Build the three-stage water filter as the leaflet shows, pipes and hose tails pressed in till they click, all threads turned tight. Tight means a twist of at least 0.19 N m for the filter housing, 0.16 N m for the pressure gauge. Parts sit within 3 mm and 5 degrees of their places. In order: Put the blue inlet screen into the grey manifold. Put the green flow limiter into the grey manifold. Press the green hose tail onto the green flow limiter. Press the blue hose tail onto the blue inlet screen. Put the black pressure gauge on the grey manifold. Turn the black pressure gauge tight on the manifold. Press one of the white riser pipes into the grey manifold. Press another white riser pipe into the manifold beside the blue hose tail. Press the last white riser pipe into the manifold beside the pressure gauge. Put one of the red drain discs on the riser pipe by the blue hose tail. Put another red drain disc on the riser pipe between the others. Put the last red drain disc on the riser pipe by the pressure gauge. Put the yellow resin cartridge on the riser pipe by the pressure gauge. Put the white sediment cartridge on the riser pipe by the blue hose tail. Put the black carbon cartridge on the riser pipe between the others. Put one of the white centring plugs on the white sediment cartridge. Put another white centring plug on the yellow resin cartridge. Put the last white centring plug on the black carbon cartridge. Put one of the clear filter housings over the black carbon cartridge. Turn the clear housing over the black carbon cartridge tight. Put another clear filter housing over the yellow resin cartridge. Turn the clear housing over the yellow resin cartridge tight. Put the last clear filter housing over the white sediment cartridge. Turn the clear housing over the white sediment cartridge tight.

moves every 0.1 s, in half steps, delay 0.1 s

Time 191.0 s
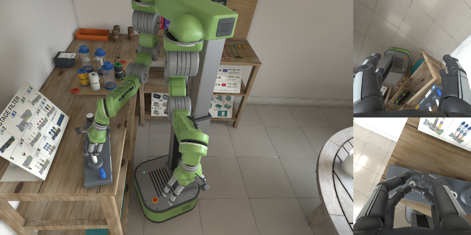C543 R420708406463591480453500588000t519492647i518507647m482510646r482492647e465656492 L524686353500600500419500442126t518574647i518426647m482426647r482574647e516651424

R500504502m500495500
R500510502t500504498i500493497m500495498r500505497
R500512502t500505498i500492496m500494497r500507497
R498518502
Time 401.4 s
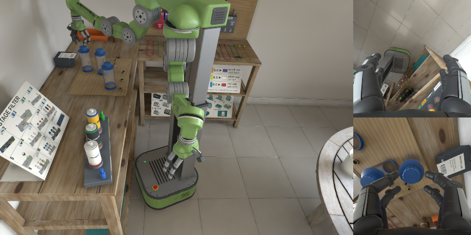C543 R350684624500600500407500537054t518465647i518535646m482535646r482465647e415637585 L523686379500600500419500441126t518574647i518426647m482426647r482574647e515651450

hold
R504506498
R504516498
R504526498
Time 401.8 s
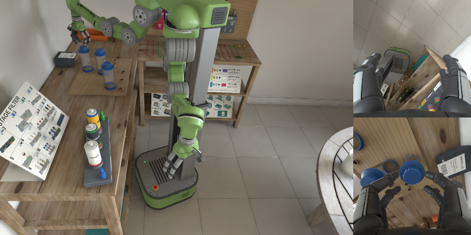C543 R350685624500600500407500537054t518465647i518535646m482535646r482465647e415637585 L523686379500600500419500441126t518574647i518426647m482426647r482574647e515651450

R504532498
R504530498
R504522500t500502500i500498500m500498500r500502500
R504516498t500505499i500494499m500494499r500507499
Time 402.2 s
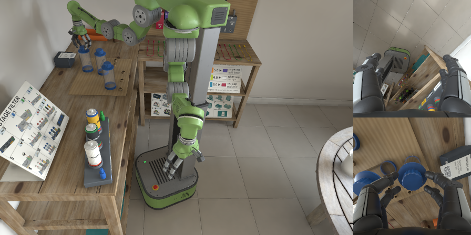C543 R350692623500600500407500537053t518465647i518535646m482535646r482465647e416641584 L523686379500600500419500441126t518574647i518426647m482426647r482574647e515651450

R504510498t500502500i500498500m500498500r500502500
R502504500
R502500500i500502501
hold
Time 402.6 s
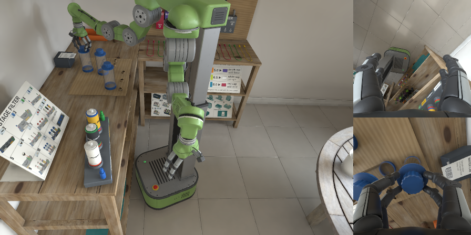C543 R350694623500600500407500537049t518467647i518533647m482532646r482468647e416642584 L523686379500600500419500441126t518574647i518426647m482426647r482574647e515651450

Rt500503500i500498500m500498500r500503500
Rt500508500i500491500m500492500r500509500
Rt500512500i500488500m500488500r500511500
Rt500504499i500493499m500494499r500506499
Rt500508497i500487496m500486496r500513496
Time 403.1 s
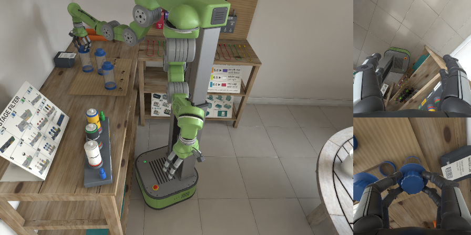C543 R350694623500600500407500537032t518477647i518525647m482526647r482475647e416642584 L523686379500600500419500441126t518574647i518426647m482426647r482574647e515651450

Rt500511496i500482493m500481493r500519493
hold
Ri500485495m500483495r500519494
Rt500506498i500489496m500487496r500515495
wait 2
R504490498
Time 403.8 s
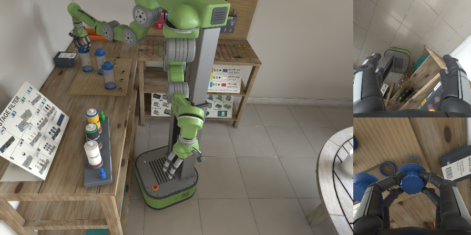C543 R350694623500600500407500537028t519478645i518522645m482523646r482476646e416642584 L523686379500600500419500441126t518574647i518426647m482426647r482574647e515651450

R504482498
R502472500
R502468500
R504470500t499508497i500486495m500484495r500517494
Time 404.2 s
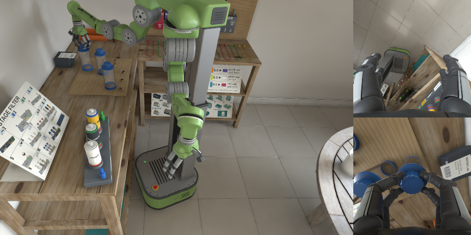C543 R350690623500600500407500537028t519478645i518522645m482523646r482476646e416640584 L523686379500600500419500441126t518574647i518426647m482426647r482574647e515651450

R504480498t499510496i500484494m500482494r500519493
Rt500511496i500482493m500480493r500522492
R502494500i500482494
hold
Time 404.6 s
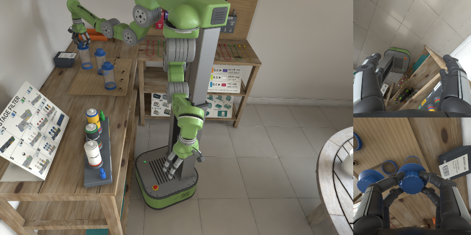C543 R350688623500600500407500537027t519479645i518522645m482523645r482477646e416639584 L523686379500600500419500441126t518574647i518426647m482426647r482574647e515651450

hold
B499500501
R504496498 B495499509
R504496498 B486497523
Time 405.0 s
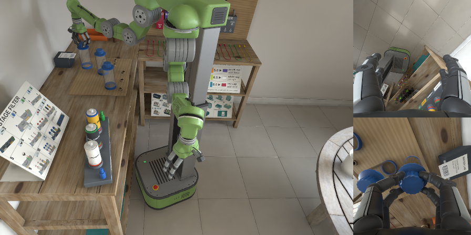C543 R350688623500600500407500536027t519479645i518522645m482523645r482477646e416639584 L524686379500600500419500441126t518574647i518426647m482426647r482574647e515651450

B476496539
B468494552
B462493561
B459492567
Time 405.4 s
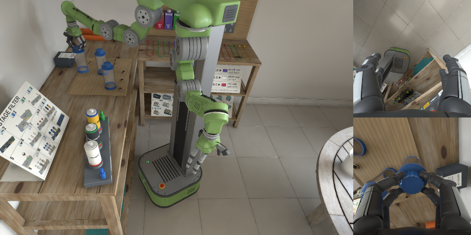C543 R346688605500600500402500522027t519479645i518522645m482523645r482477646e417639577 L556686391500600500429500429126t518574647i518426647m482426647r482574647e536651460

B459491568
B462492563
B467493554
B475495542
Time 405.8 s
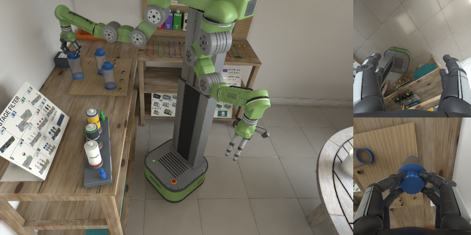C543 R346687583500600500400500503027t519479645i518522645m482523645r482477646e420639568 L592686412500600500444500417126t518574647i518426647m482426647r482574647e559651476

B483497528
B493499512
hold
hold
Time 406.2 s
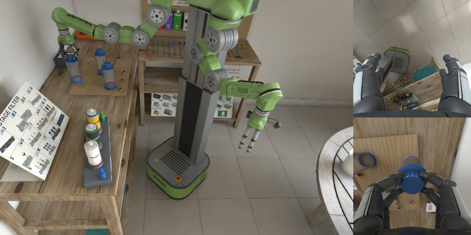C543 R346687577500600500400500498027t519479645i518522645m482523645r482477646e421639566 L600686419500600500448499415126t518574647i518426647m482426647r482574647e565651481

hold
hold
hold
hold
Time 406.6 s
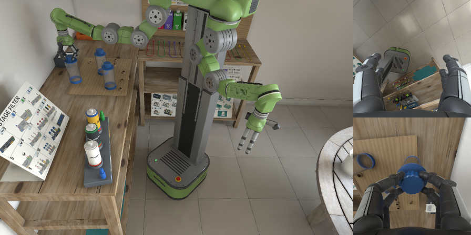C543 R345688577500600500400500498027t519479645i518522645m482523645r482477646e421639566 L600686418500600500448500415126t518574647i518426647m482426647r482574647e565651481

hold
hold
hold
R505488489500490500500
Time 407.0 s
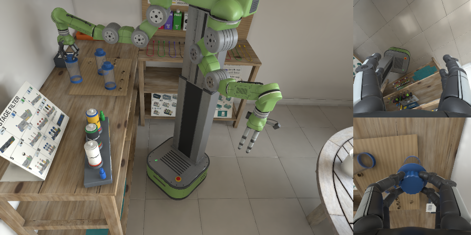C543 R345688577500600500400500498027t519479645i518522645m482523645r482477646e421639566 L600686419500600500448500415126t518574647i518426647m482426647r482574647e565651481

R511476478500478500500
R518460460499460502500
R522446440499444502500
R526438426500432500500
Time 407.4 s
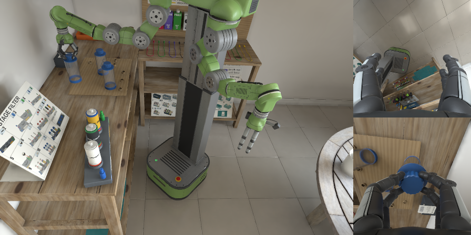C543 R348680568499600500405499469027t519479645i518522645m482523645r482477646e423638562 L600686419500600500448500415126t518574647i518426647m482426647r482574647e565651481

R526436420500426500500
R525440418501422498500
R525444416501422498500
R525450416500424500500
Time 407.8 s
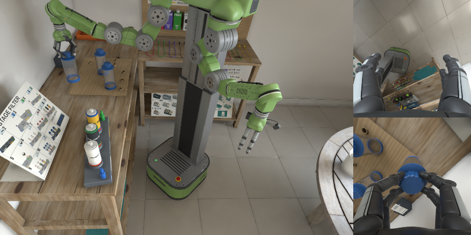C543 R353669553499600500431499427027t519479645i518522645m482523645r482477646e426634556 L600686418500600500448500415126t518574647i518426647m482426647r482574647e565651481

R527458416500422500500
R528462414501422498500
R529466413501424498500
R529470411501422498500i501482494m501480493r501522492
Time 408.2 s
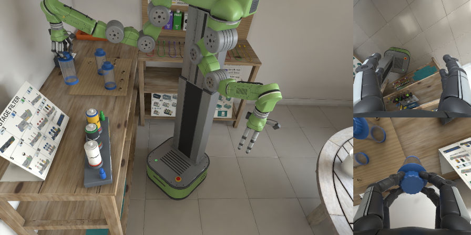C543 R359660532499600500490500401027t519479645i518522645m482523645r482477646e430627545 L600686419500600500448500415126t518574647i518426647m482426647r482574647e565651481

R529476413501422498500i501482494m501480493r501522492
R529478413498424499500t499511497i501482494m501480493r501522492e513468462 Le500502500
R529480411498424499500i501482494m501480493r501522492
R532480409498424499500t499511496i501482494m501480493r501522492
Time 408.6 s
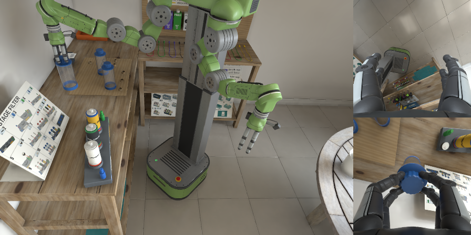C543 R364656514499600500540500408027t519479645i518521645m482523645r482477646e433622539 L600686418500600500448500415126t518574647i518426647m482426647r482574647e565651481

R534482410500424500500i501482494m501480493r501522492
R536482409500424500500i501483494m501480493r501522492
R539484407498424499500i501482494m501480493r501522492
R540482408498424499500i501482494m501480493r501522492
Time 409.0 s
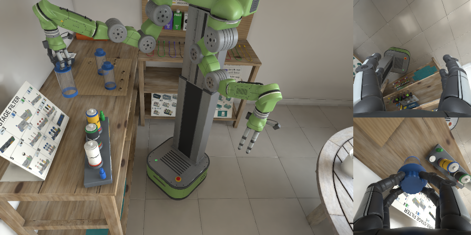C543 R372653494500600500584500446027t519479645i518521646m482523645r482477646e435619530 L600686418500600500448500415126t518574647i518426647m482426647r482574647e565651481

R542480410498424499500i501482494m501480493r501522492
R546482409498424499500i501482494m501480493r501522492
R548482412498424501500i502482494m501480493r501522492
R551480415498424501500i502482494m501480493r501522492
